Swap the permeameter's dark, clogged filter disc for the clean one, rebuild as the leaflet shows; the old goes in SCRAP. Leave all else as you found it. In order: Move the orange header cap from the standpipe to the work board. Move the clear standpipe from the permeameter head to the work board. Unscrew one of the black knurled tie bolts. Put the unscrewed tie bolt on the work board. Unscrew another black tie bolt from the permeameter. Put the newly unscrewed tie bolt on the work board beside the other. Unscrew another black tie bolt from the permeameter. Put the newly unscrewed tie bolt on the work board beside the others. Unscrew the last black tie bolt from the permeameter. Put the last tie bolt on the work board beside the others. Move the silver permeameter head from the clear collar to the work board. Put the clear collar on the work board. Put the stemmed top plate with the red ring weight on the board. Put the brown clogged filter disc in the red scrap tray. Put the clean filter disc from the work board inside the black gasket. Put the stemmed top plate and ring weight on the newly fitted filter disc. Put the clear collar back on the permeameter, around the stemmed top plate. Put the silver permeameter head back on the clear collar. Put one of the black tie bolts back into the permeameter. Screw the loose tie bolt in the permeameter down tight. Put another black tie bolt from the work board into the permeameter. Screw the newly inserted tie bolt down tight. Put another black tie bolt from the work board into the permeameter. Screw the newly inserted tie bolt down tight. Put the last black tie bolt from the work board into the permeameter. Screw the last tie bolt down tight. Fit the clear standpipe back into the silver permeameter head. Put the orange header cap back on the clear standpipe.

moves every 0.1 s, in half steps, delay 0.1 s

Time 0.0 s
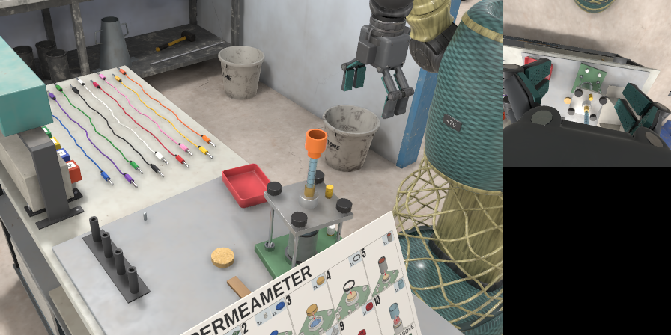C536 R563623475501600500548499413112e582538591

hold
R500496500
R500484500e500486500
R500470500e500468500
R502458500e500458500
R502450500e502456500
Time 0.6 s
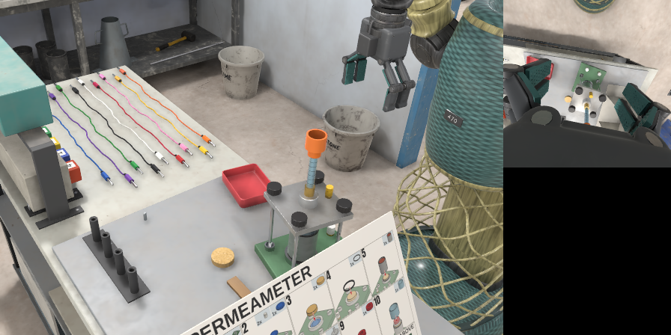C536 R563618475501600500548499413112e583534591

R500450500e502456500
R500454500e502458500
R500458498e500460500
R500460498e500460500
R500460500e500460500
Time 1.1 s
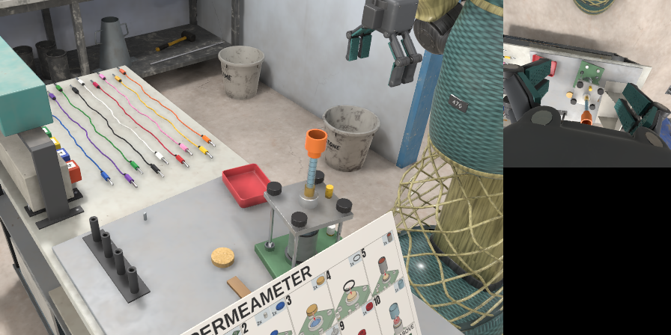C536 R563605475501600500548499413112e583522592

R502464500e500460500
R502460500e500460500
R500460500e500460500
R500466500e498462500
R500480500e496468497
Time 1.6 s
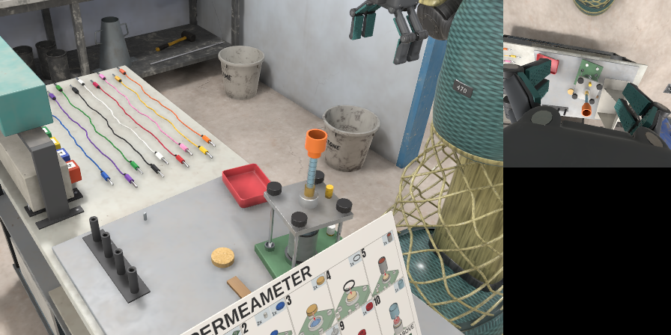C536 R563595475501600500548499413112e583511592

hold
hold
hold
hold
hold
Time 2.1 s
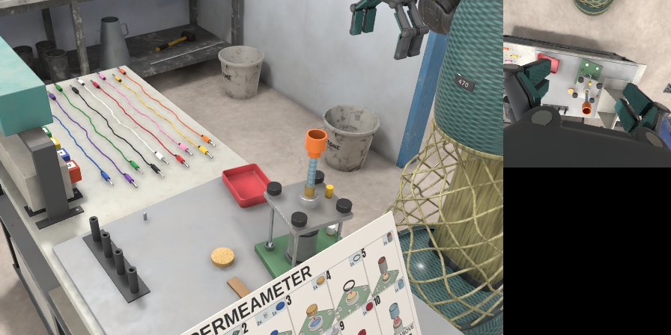C536 R563593475501600500548500413112e582507591

B501500500
B509500500
B521500500
R495502495 B532500500
B543500499
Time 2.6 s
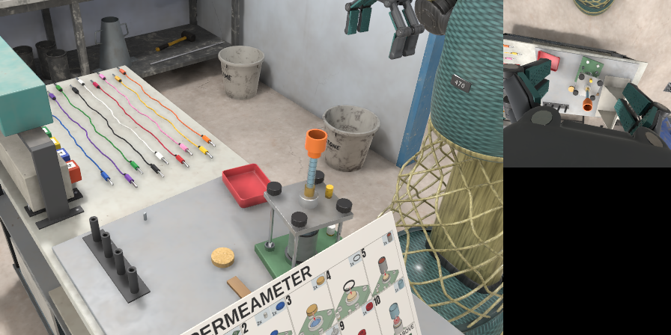C536 R559593473500600500548499413112e579507589

B552500499
B557500499
B560500499
B561500499
B559500500
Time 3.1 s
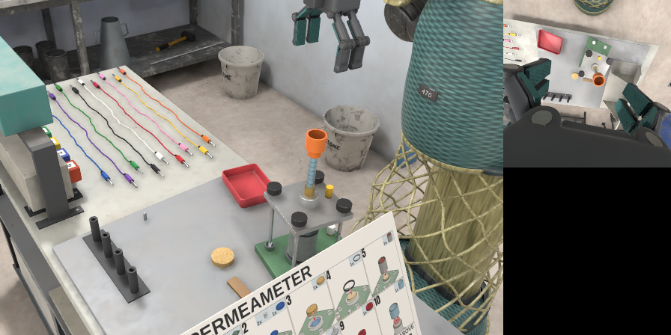C536 R532593458501600500548499412112e554507576

B553500500
B545500500
B535500499
B523500499
B510500500
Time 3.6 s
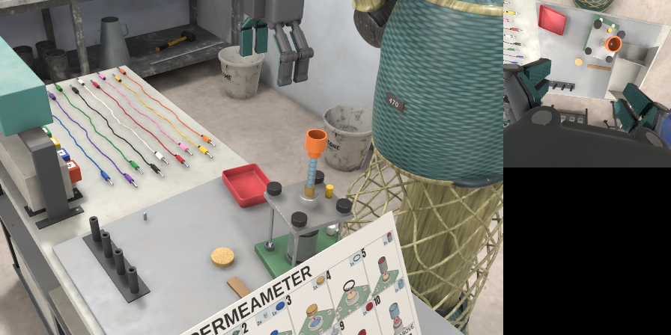C536 R509593446501600500548499412112e531507563

hold
hold
hold
hold
hold
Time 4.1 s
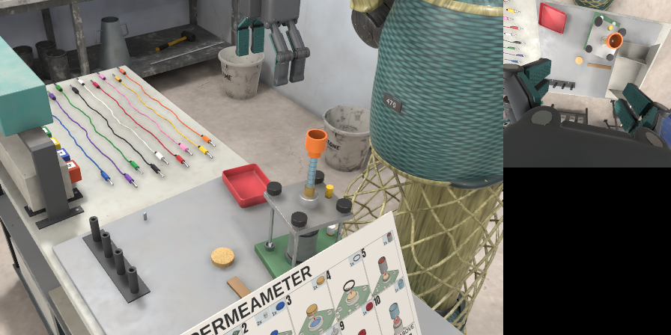C536 R509593446501600500548499412112e528507562

hold
hold
Re481510505
Re458522511
Re449530512
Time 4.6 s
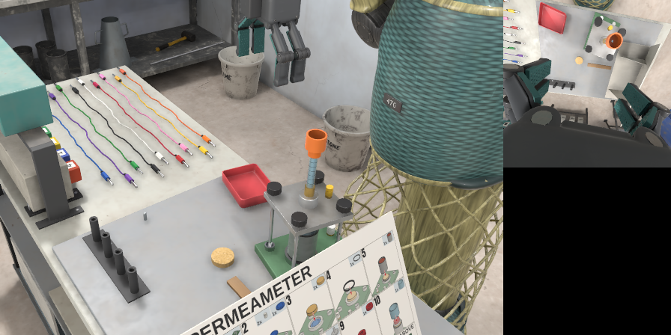C536 R509593446501600500548500412112e527508562

Re449532512
Re450534510
R503500496e454532506
R513500486500502500500e478518488
R528500468500504502500e505502468
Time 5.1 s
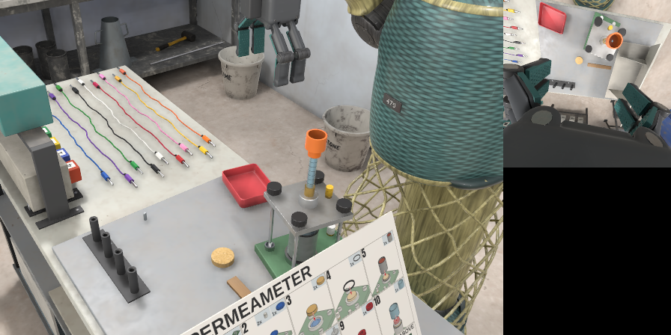C536 R509593445501600500548499412112e514517565

R548500447502504502500e523496447
R560500433500504500500e532496434
R563500428500504500500e535496429
R563498428500504500500e537498427
R566498426498504500500e539502426
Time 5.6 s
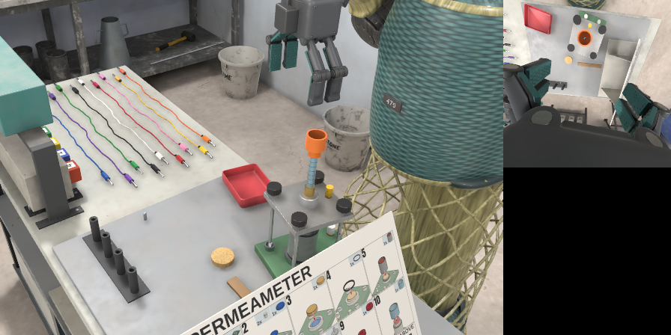C536 R523593429500600501544501410112e519516550

R568500424498504500500e541506426
R568500424500504500500e543508426
R566500426500504500500e543510426
R564500426498504500500e533520429
R563498428498504500500e530524432
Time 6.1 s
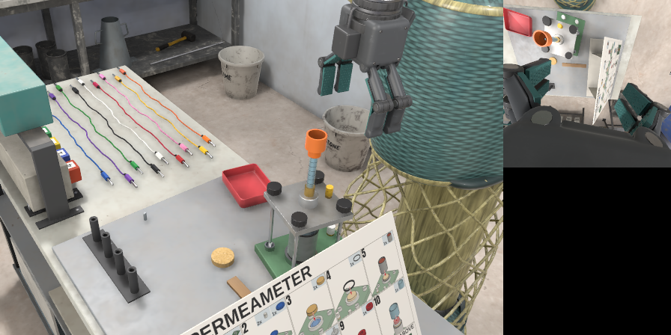C536 R541593409500600501541501409112e531518529

R556500437498504500500e533520439
R548500447498504500500e533516451
R535500461498504500500e527512464
R523498475498504500500e521508475
R510498488e510504488
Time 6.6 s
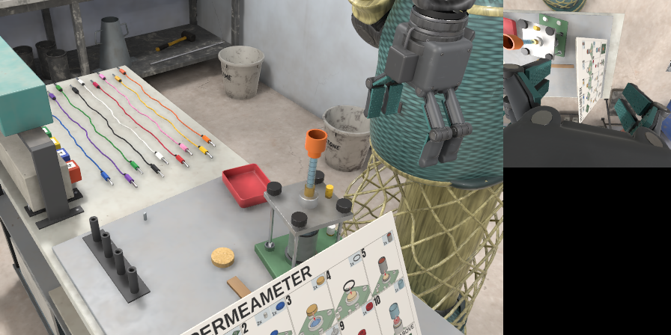C536 R554592394500600500537500407112e540523514

R503500496500502500500e503500496
R500500500
hold
hold
R493506519500498500460
R485512540500496500460
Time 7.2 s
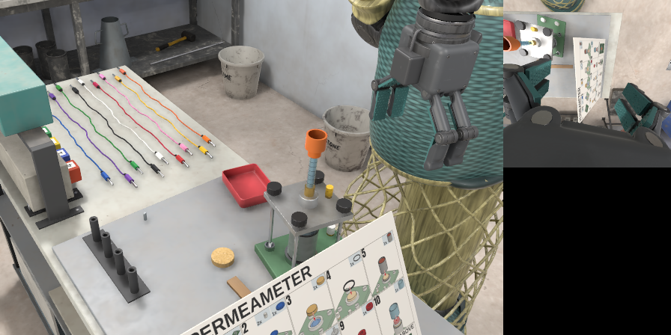C536 R555592393500600500536500407112e541524512

R475518563498496500460e466480557
R468522578500498500471e458478568
R467526584500498500500e457480572
R467528584e459482574
R467528586502496500500e461484574
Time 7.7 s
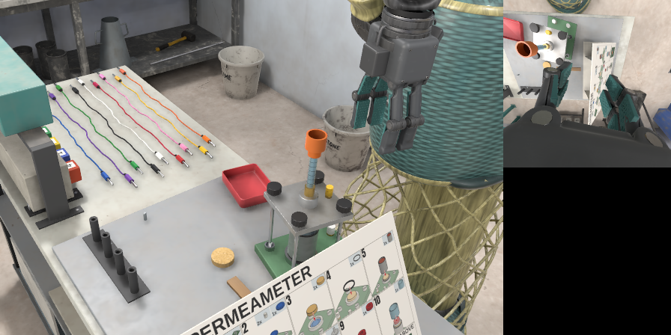C536 R548598410500600499538500408060e532518527

R467526588e463486575
R467526586e465490573
R468526582500498500500
R472522570500496500500
R478518557502496500500
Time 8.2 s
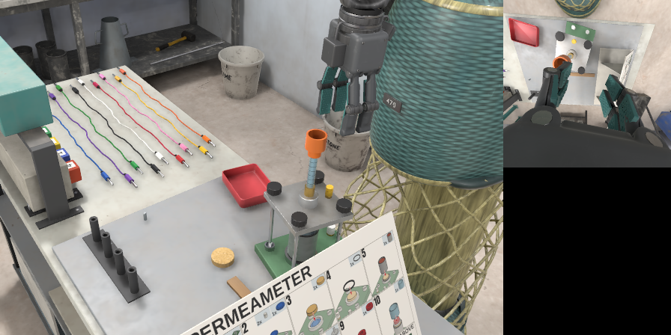C536 R539606433500600499541499409060e522515548

R483514542e480504535
R489510527502498500500e481506525
R494504513e492502511
R499500504e499500504
hold
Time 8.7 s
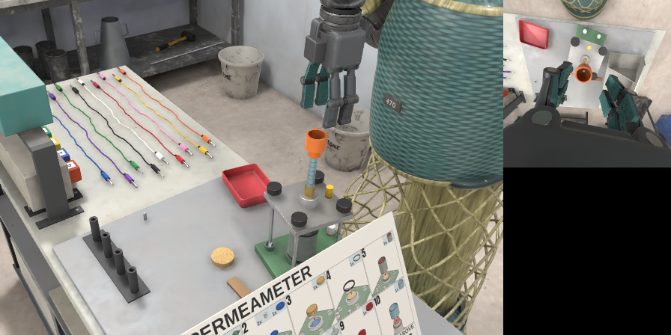C536 R535609444500600500543500410060e518515558

hold
hold
hold
hold
R498516502500500498492
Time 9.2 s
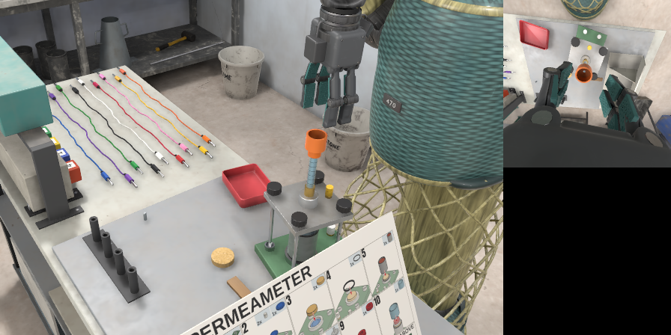C536 R535609444499600500543500410060e518515557

R491536503
R487550502
R489554502
R495548503e488512490
R498536502e490510490
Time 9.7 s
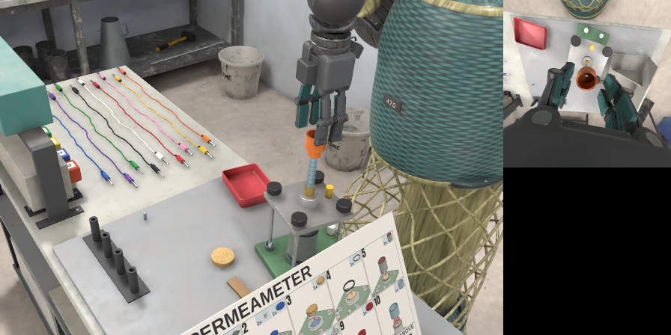C536 R533621445500600500543500410052e516517555

R500524500e495506493
R500516500e497504495
hold
hold
R502500500500500500479
hold
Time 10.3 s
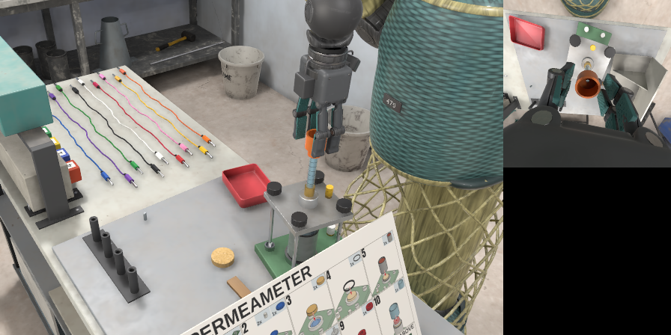C536 R533625445500600500543500410052e514519553

hold
hold
hold
hold
R500486500500498500497
R500470500500498500497
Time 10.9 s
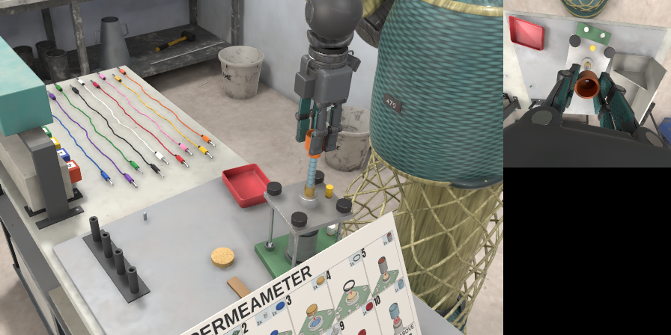C536 R533626445500600500543500410034e514519553

R500464500500500502497
R502464500500502502497
R502478500
R500494500
R498502500
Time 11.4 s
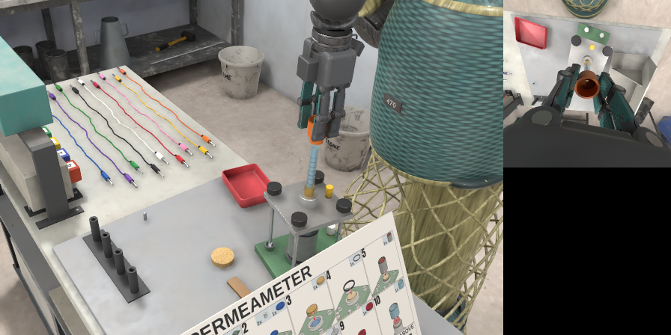C536 R533618445500600500543500410034e517516556

hold
hold
hold
R500486514e491500517
R500476533e492496537
R499488563
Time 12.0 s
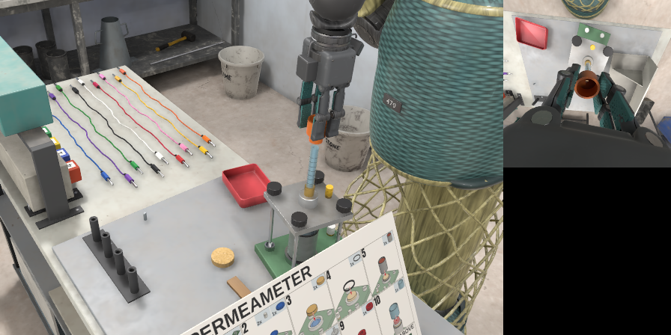C536 R533617446500600500543500410034e516516557

R499510587
R499530597e488496581
R498546595e483504572
R498566581e483508550
R499584565e482512523
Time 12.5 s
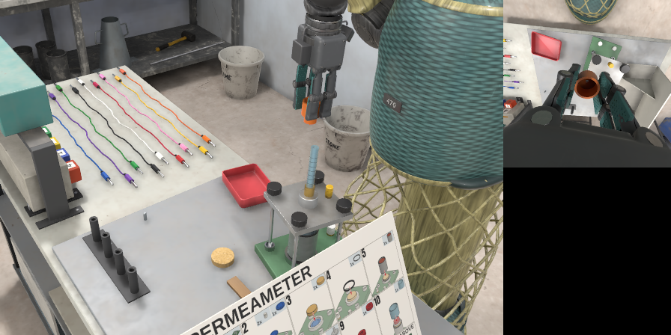C536 R532622468500600499543500410034e513515577

R500596547e482514499
R500602535e481516479
R499606526e483518460
R499608518e485518447
R500608510e487522435
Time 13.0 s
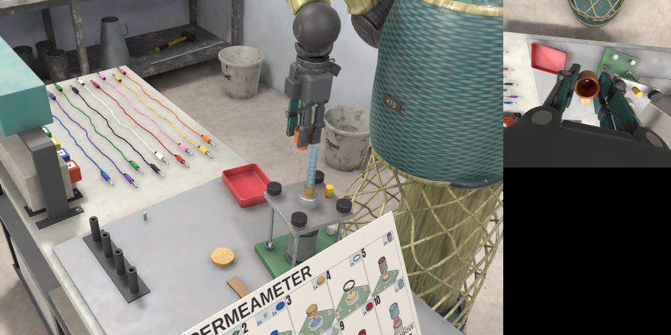C536 R532648481500600500543500410034e508519575

R501608506e489524425
R499608504e490528417
R500608502e493530410
R500600500e499532411
R500588498e504532417
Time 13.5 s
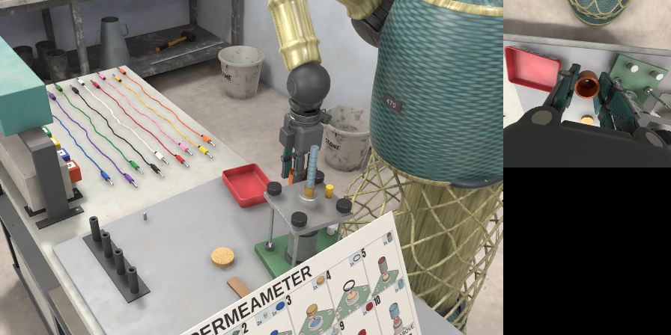C536 R532679483500600500543500410034e505527553

R500570500
R500550500
R502534500
R500522500
R500510500
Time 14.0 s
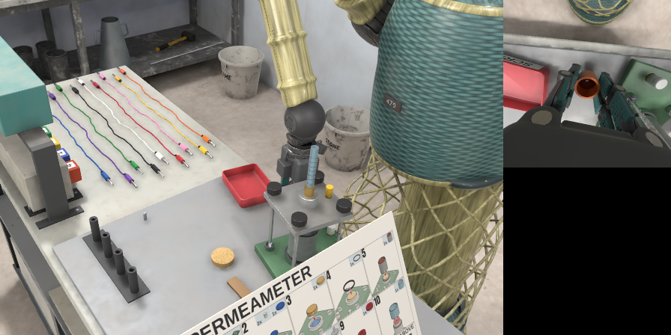C536 R532697483500600500543500410034e506534536

hold
hold
R500502500500500500518
R500500500
hold
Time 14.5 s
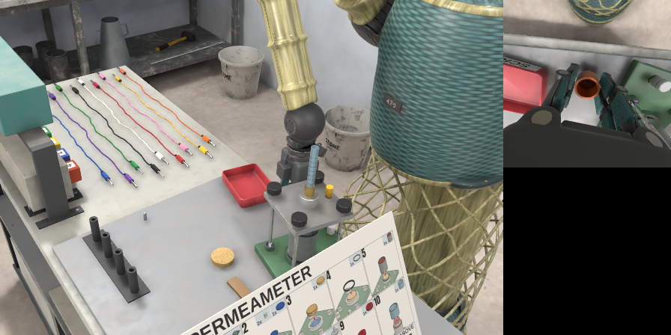C536 R532698483500600500543500410048e507534535

hold
hold
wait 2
R500476500e491492529
R500450500e488480555
R502424502e493468574
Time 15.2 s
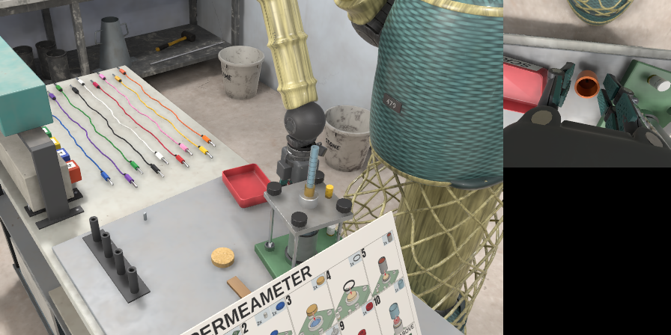C536 R532696483500600500543500410052e506533537

R502406500e497464587
R500398498e500464591
R500396498500500498497e503468590
R500396498e506472584
R501396494e509476577
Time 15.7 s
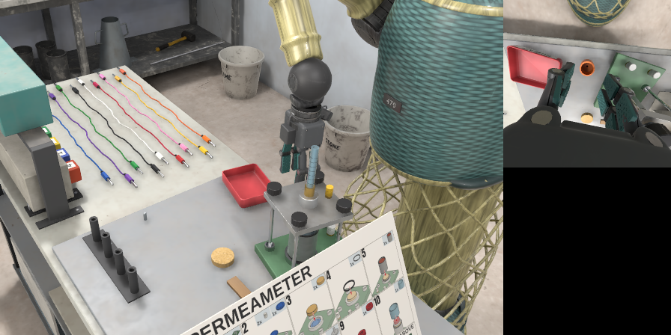C536 R532671483500600500543500410049e506524560

R500396490e513480567
R501396484e512482557
R500396478e515484543
R499400469e515484529
R497404457e516488511
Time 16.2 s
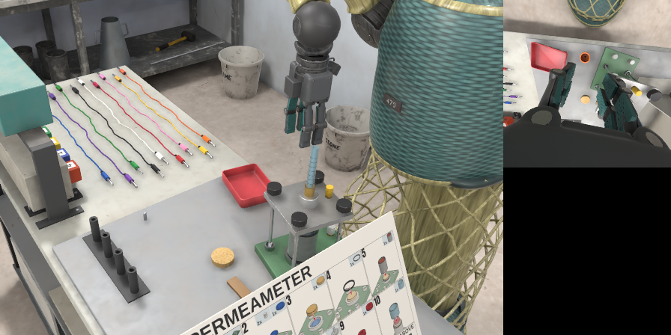C536 R532642480500600499543500410049e510518578

R497412445e516490491
R497428426e513494462
R495446412e511498437
R495464402e507504422
R497480402e506510416
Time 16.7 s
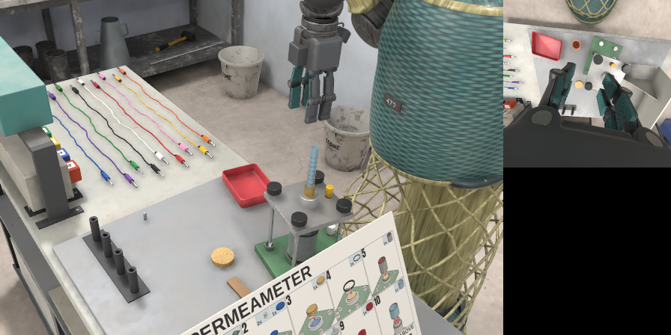C536 R531620463500600500543500410049e514515573

R496498416e505512424
R497514437e503514438
R498524463e499514459
R498528486e496510479
R498518498e497504491
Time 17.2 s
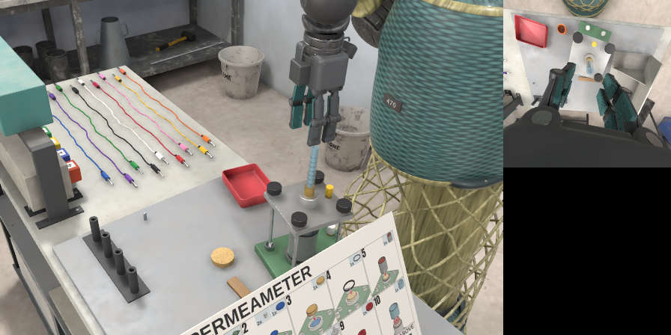C536 R530620444500600500543500410049e514518555

R500506500e498500498
hold
hold
hold
R500524500500500500483
